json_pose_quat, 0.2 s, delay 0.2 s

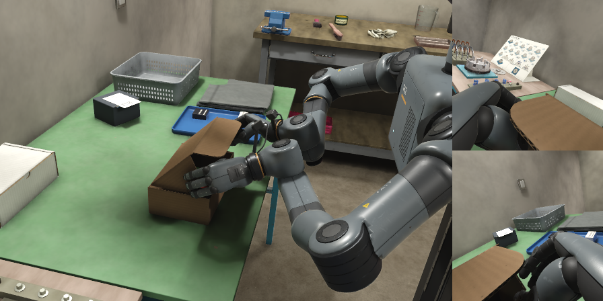R 546 -106 985, 80 17 -57, 32 -93 16, 15, tips 17 29 124, 25 64 125, 6 58 124, -13 57 120. L 588 112 982, 78 -31 -55, -46 -88 -15, 0, tips 17 -41 123, 25 -59 125, 6 -55 123, -13 -56 120. Base. Camera 381 963 1548, 14 -86 -49, -98 -18 5
{"right": {"position": [0.546, -0.106, 0.985], "rotation": [0.002, -0.867, -0.182, -0.463], "gripper": 0.015, "thumb": [0.017, 0.029, 0.124], "index": [0.025, 0.064, 0.125], "middle": [0.006, 0.058, 0.124], "ring": [-0.013, 0.057, 0.120]}, "left": {"position": [0.588, 0.112, 0.982], "rotation": [0.047, 0.845, -0.246, 0.473], "gripper": 0.000, "thumb": [0.017, -0.041, 0.123], "index": [0.025, -0.059, 0.125], "middle": [0.006, -0.055, 0.123], "ring": [-0.013, -0.056, 0.120]}, "base": [0.000, 0.000, 0.000]}

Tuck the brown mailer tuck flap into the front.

{"right": {"position": [0.521, -0.126, 1.006], "rotation": [0.031, -0.887, -0.261, -0.380], "gripper": 0.062, "thumb": [0.017, 0.005, 0.124], "index": [0.027, 0.087, 0.125], "middle": [0.006, 0.084, 0.125], "ring": [-0.016, 0.084, 0.122]}, "left": {"position": [0.589, 0.112, 0.980], "rotation": [0.046, 0.847, -0.249, 0.468], "thumb": [0.017, -0.053, 0.119], "index": [0.024, -0.047, 0.121], "middle": [0.006, -0.055, 0.124], "ring": [-0.014, -0.056, 0.120]}}
